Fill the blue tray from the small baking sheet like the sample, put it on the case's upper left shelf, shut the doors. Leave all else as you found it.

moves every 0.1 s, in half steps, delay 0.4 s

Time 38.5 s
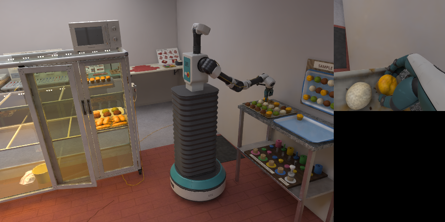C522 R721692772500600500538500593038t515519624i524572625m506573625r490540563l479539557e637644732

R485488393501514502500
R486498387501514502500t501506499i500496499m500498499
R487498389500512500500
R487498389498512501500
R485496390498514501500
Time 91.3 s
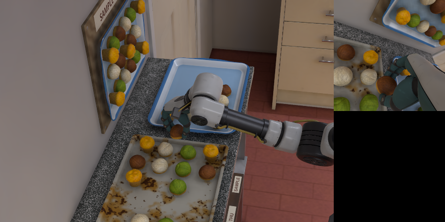C539 R495753545500600500429500571037t515521624i523572625m507572625r490542559l479541554e584728501

B506460484
B505469488
B503479491
B501490496
hold
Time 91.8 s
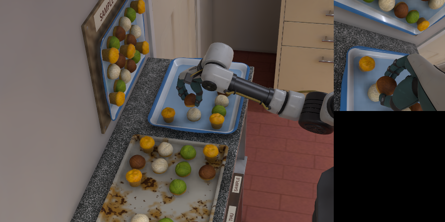C539 R507753580500600500434500576036t515521624i523572625m507572625r490542559l479541554e592728528

hold
hold
hold
hold
hold
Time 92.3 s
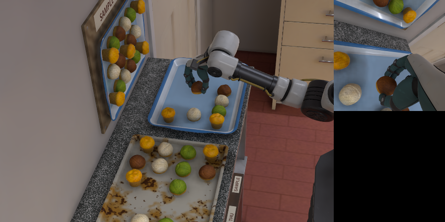C539 R511753589500600500436500577036t515521624i523572625m507572625r490542559l479541554e594729533

hold
hold
hold
hold
R502518496
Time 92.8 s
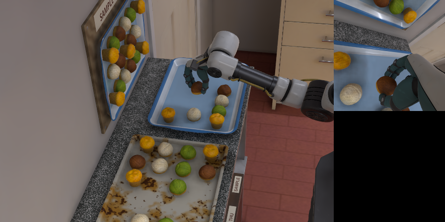C539 R511753590500600500436500577036t515521624i523572625m507572625r490542559l479541554e594728534

R502542496
R500556494
R500556494
R500550494
R502540496
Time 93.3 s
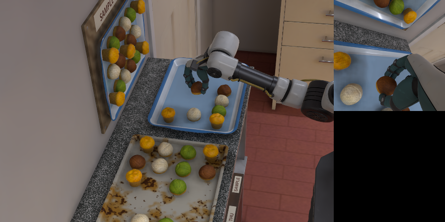C539 R511755589500600500436500577036t515521624i523572625m507572625r490542559l479541554e594729532

R502520496
hold
hold
hold
hold
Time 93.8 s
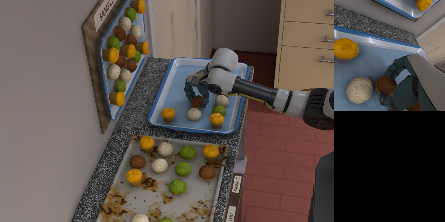C539 R510768589500600500436500577036t515521624i523572625m507572625r490542559l479541554e595732529

R501496498t500503500i500499500m500499500
R501494498t500499500i500499500m500499500
R501492498t500498500i500502500m500502500
R501486498t500496500i500504500m500504500
R501460498t500491500i500510500m500510500r500499502l500500501
R500434494t500493500r500498503l500499503
R496416479500496500500r500498503l500498503
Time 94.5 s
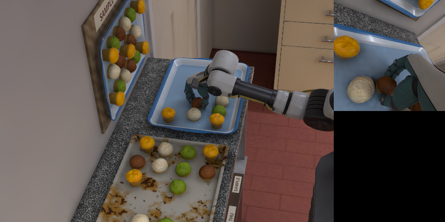C539 R511768589500600500436500577038t515519624i523572625m507572625r490542559l479541554e595732529

R492420460500492500500r500499503l501499503
R490444451500480500500l500500502
R491472447500468500500r500500502l500500502
R491492438500462500500
R487494426500460500500r500501501
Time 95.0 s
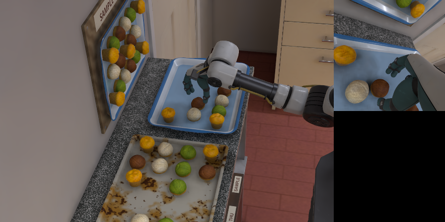C539 R510756586500600500435500576055t515512624i523582625m507582625r490539563l478539557e594730531

R483496415498460499500r500501501
R481496414498460499500
R483498415500460500500
R485498416500460500500
R485498416500462500500
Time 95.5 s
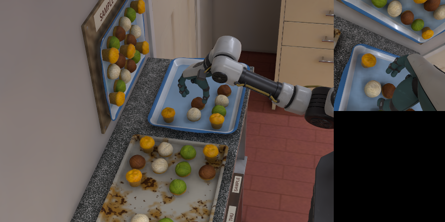C539 R507751571500600501416500554056t515511624i523582625m507582625r490540565l478539559e596733528

R483496415500460500500
R482496417499460502500
R482496417498460499500
R482496417498460499500
R484496418500462500500
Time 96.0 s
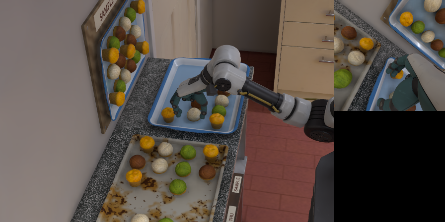C539 R503751550500600501403500523056t515511624i523582625m507582625r490540566l478539559e592738519

R485498416500462500500
R485496416500460500500
R483496415500460500500
R484496418500460500500
R486498429498462499500
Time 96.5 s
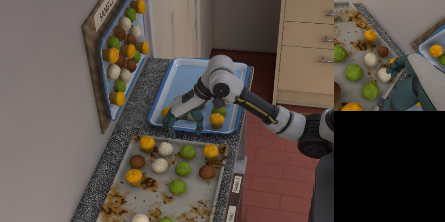C539 R498751530500600500401500488056t515511624i523582625m507582625r490540566l478539559e585741506

R489498437498464499500
R487504432500476500500
R486504423
R489504442
R496500472
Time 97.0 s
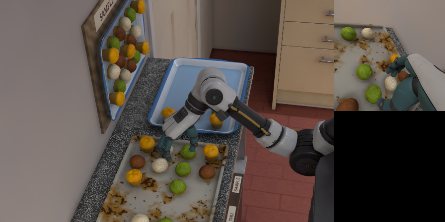C539 R494751510500600500410500456056t515511624i523582625m507582625r490540566l478539559e577740494

R502498496
hold
hold
hold
hold
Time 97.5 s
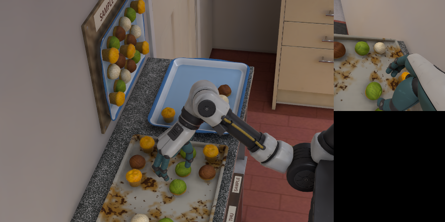C539 R491752498500600500414500449056t515511624i523582625m507582625r490540566l478539559e574739483

hold
R502496496
hold
hold
R501522498t500503500i500499500m500499500
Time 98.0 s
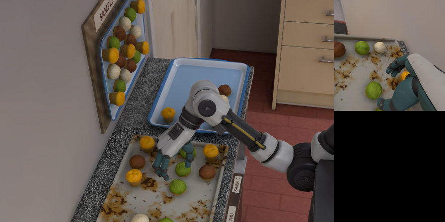C539 R492752499500600500414500449056t515511624i523582625m507582625r490540566l478539559e574739483

R502544496t500506500i500497500m500497500r500500498l501501498
R503560497t500503500i500499500m500499500r499500500l501500500
R503560499t500499500l500500501
R503552499r500500501
R503540499
R502520496
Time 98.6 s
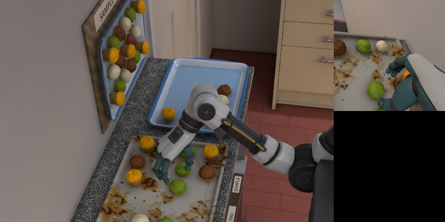C539 R492758498500600500414500449051t515515624i523580625m507581625r490540565l479539558e577741482

hold
hold
R501496498
hold
hold
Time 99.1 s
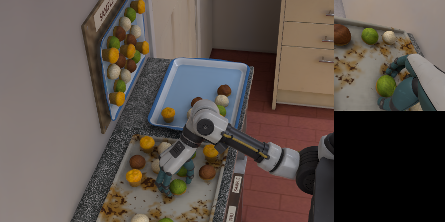C539 R492769498500600500414500449053t515513624i523581625m507581625r490540566l478539560e580743482

hold
hold
R500496500
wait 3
Rt500505500i500495500m500495500
hold
Rt500505500i500495500m500495500
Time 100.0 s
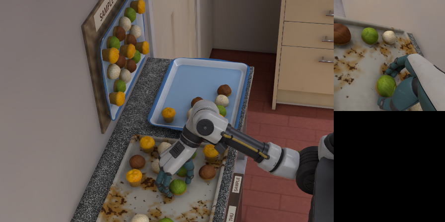C539 R492769499500600500414500449053t515513624i523581625m507581625r490540566l478539560e580742483

Rt500504500i500495500m500495500
Rt500499500i500499500m499500500
Rt500504499i500499499m500499499r500500499l500500499
Rt501506499i500499499m500499499r500500497l501500497
Ri500498500m500497500
R502480496i500497500m500497500r500500497l501500497
R503450497r500500497
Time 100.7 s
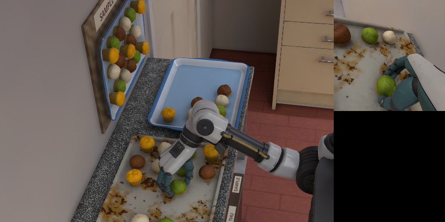C539 R492769499500600500414500449044t515517624i524575625m506576625r490540566l478539559e580742483

R501422513499502502500t500505500i500497500l500501498
R499414539498504499500r500501498
R499432571500508500500
R499464597500512500500t500506499i499496499m500496499l500501499
R500490612500514500500
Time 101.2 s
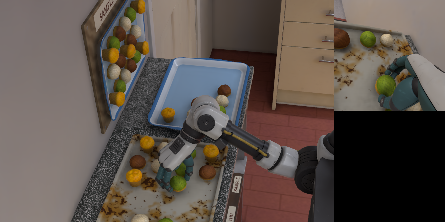C539 R492759500499600500414499450042t515519624i524575625m506575625r490540561l479540555e578742483

R499496618500514500500
R501496619500514500500
R501496615500516500500
R501496615500516500500
R499496618502516501500
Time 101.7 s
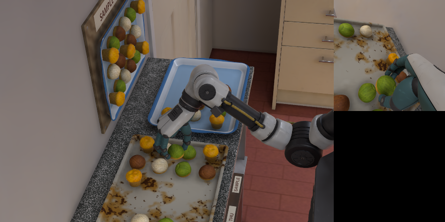C539 R491752524500600500409500458040t515519624i523574625m506574625r490541560l479541554e578737507

R499496618502514501500
R500498617502514501500
R500498617502516501500
R499498618502516501500
R499504608502514501500
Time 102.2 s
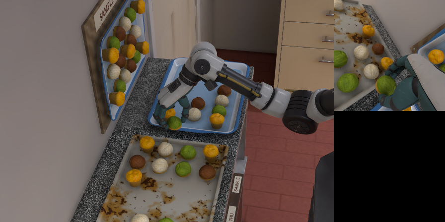C539 R491753554500600500405500470039t515520624i523574625m506574625r490541560l479541554e579727527

R500516591
R501522565
R502512533
R501502507
hold
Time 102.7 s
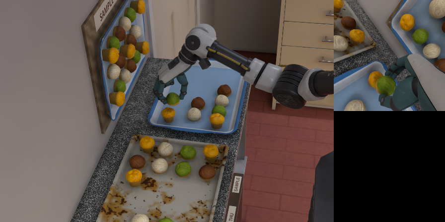C539 R490755582500600499402500481039t515520624i523573625m506573625r490541560l479541554e572713536

R502496494
R502498496
R502518496
R502544496
R502556494
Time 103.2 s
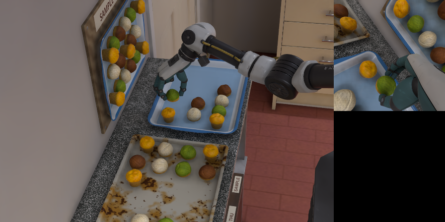C539 R490757587500600500402500481039t515520624i523573625m506573625r490541560l479541554e570709537

R502550494
R502528496
hold
hold
R504496495
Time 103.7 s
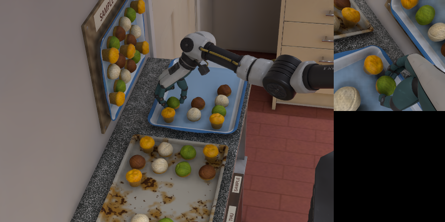C539 R490767586500600500402500481039t515520624i523573625m506573625r490541560l479541554e567708536

hold
hold
hold
hold
R504496495
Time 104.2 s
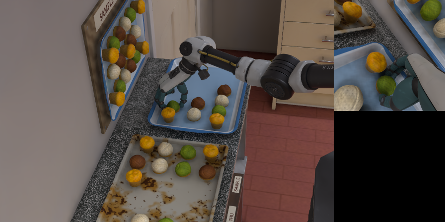C539 R490769587500600500402500481038t515520624i523573625m506573625r490541560l479541554e566707536

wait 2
R504494495t500504500r500501499
Rt500502500i500499500m500499500
R503492497t500499500i500501500m500501500r500499500
R503486497t500497500i500503500m500503500r500499501
R502460496t500495500i500505500m500505500
R500432494t500493500i500507500m500507500r500500502l500500502
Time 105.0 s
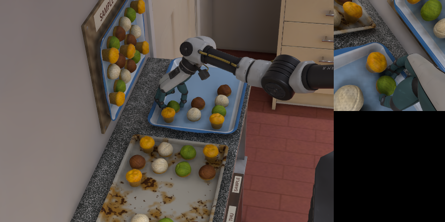C539 R490769586500600500402500481038t515520624i523573625m506573625r490542559l479541554e567708535

R496416483500504500500r500500503
R493420469498508499500r499500503l500500503
R488444465500520500500r499500503
R488472467500532500500m500501500r500500502
R484492461500538500500r500500502l500499501
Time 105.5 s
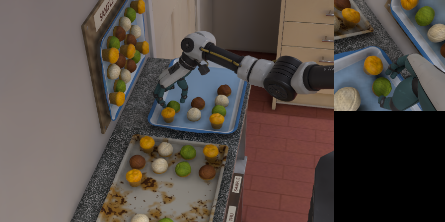C539 R490760586500600500402500482051t515514624i523580625m506580625r491541561l478541555e570710536

R482496454500540500500r500500502
R480496449500540500500l500499501
R481496447500540500500
R478496448500540500500l501500501
R478496448500540500500l501500501
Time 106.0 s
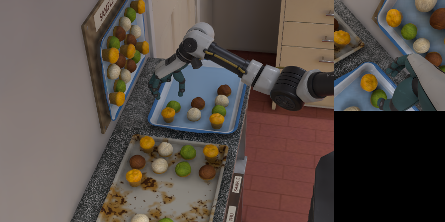C539 R486751578500600500400500504055t515512624i523581625m506582625r490541565l478540558e573719531

R478496448500540500500
R480496449500540500500l500499501
R481498447500540500500
R480496449500540500500
R478496448500540500500
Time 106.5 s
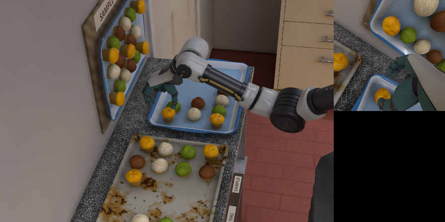C539 R481751565500600500408500538055t515512624i523581625m506582625r490541566l479540559e569726517

R478496448501540498500
R480496449501540498500
R478496448500540500500
R480496449502540501500
R480496449500540500500
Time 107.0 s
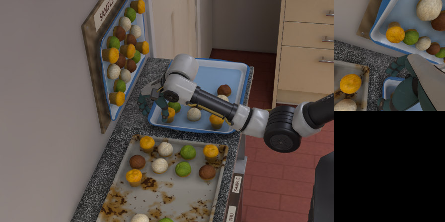C539 R475751552500600499429501570055t515512624i523581625m506582625r490541566l478539560e561727502

R478496448500540500500
R479496450500538500500
R483496456501540498500
R486496460500538500500
R480502449500526500500
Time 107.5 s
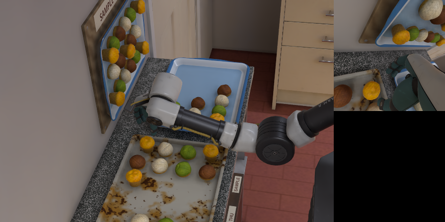C539 R470751540500600499454501589055t515512624i523581625m506582625r490541566l478539560e553722489

R474506436
R480504449
hold
hold
hold
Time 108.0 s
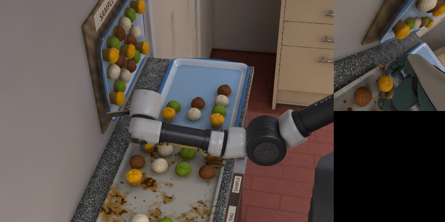C539 R465752528500600499482501598055t515512624i523581625m506582625r490541566l478539560e546714482

hold
hold
hold
R501496498
hold
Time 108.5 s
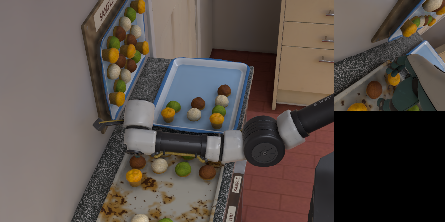C539 R463752524500600499481501598055t515512624i523581625m506582625r490541566l478539560e545713480

hold
R501520498t500501500i500499500m500499500
R501544498
R501562498
R501558498502500501500
R501550498
R501538498
R501520498
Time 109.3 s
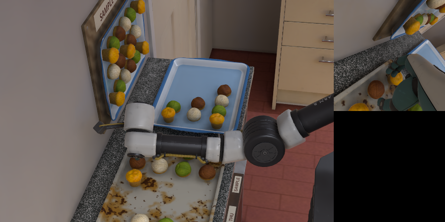C539 R463758524500600499481501598054t515512624i523581625m506582625r490541566l478539560e546713481

hold
hold
hold
hold
Rt500505500i500495500m500495500
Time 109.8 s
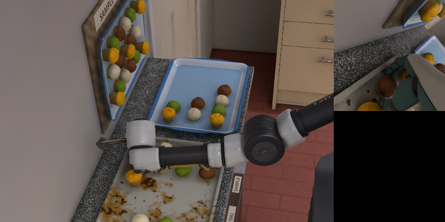C539 R462769524500600500481500598054t515512624i523581625m506581625r490541566l478539560e546713482

hold
Rt500505500m500495500
Rt500504500i500496500m500496500
Rt500504500i500496500m500496500
Rt500499500i500496500m500501500
Rt500502500i500501500m500499500
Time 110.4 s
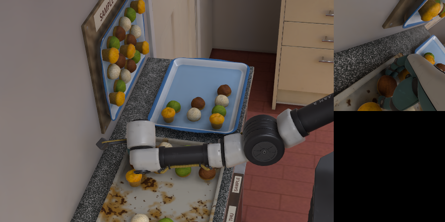C539 R462769524500600500481500598044t515517624i523576625m506576625r490541566l478539560e546713482

Rt501506499i500499500m500498499r500500498l501501498
R503492497t501507499r500500497
R503466497i500498500m500497500r500500497l501500497
R504438502i500497500m500496500r500500497l500500498
R508418516500498500500r500500497l500500498
R519420538500494500500t500505500r500500497l500500498
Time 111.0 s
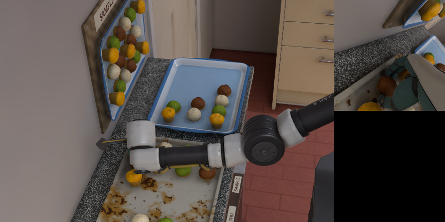C539 R462769524500600500481500598041t515518624i523574625m506575625r490541565l479539559e546713482

R531446567500486500500
R541476590500480500500r500501498l500501498
R547494603500476500500
R546496605500476500500
R546494605502478501500t500506499i500496499m500496499
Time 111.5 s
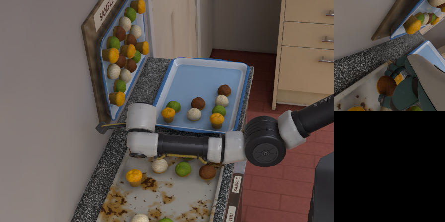C539 R465753530500600500479500598040t515519624i524573625m507574625r490540560l479540555e548716484

R547494603502478501500
R545496601502478501500
R546496605500478500500
R546496605500478500500
R545496602500478500500
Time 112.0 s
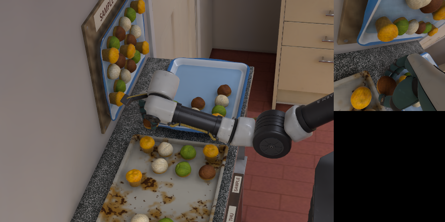C539 R476752558500600500458500591038t515520624i524572625m507573625r490541559l478541553e557724502

R545498601502476501500
R542500593502478501500
R539512585
R533522572500496500500
R519518542
